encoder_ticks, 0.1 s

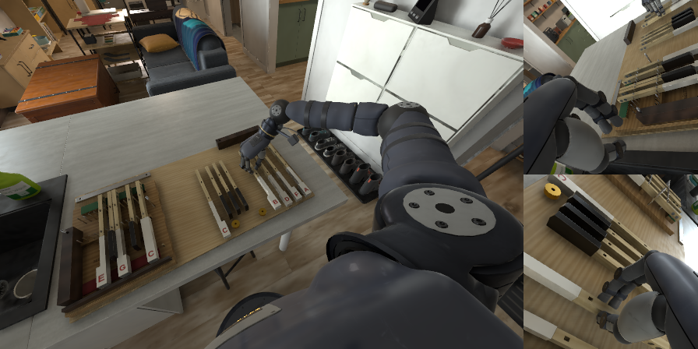R joints 66 60 -83 88 117 -59 -72, 505 -266 958, 1 3 -100, 8 100 3, 6, tips 15 36 124, 24 57 125, 6 58 125, -10 41 58, -21 40 52. L joints 73 75 -68 70 137 -80 -79, 520 440 1132, 11 -27 -96, -35 89 -29, 14, tips 15 -32 124, 23 -61 125, 6 -61 125, -10 -40 66, -21 -39 59. Torso joints 795. Base. Camera 113 -42 1500, 51 -34 -79, -55 -83 0
2805,2736,1107,3050,3375,1377,1226,6,15,36,124,24,57,125,6,58,125,-10,41,58,-21,40,52,2877,2900,1270,2840,3604,1138,1155,14,15,-32,124,23,-61,125,6,-61,125,-10,-40,66,-21,-39,59,795,0,0,2048

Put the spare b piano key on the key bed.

2838,2699,1097,3086,3342,1390,1314,0,17,51,119,22,51,123,6,52,123,-10,41,57,-21,41,52,2878,2899,1270,2837,3605,1137,1154,14,15,-33,124,23,-61,125,6,-61,125,-10,-40,66,-21,-39,60,795,0,0,2048
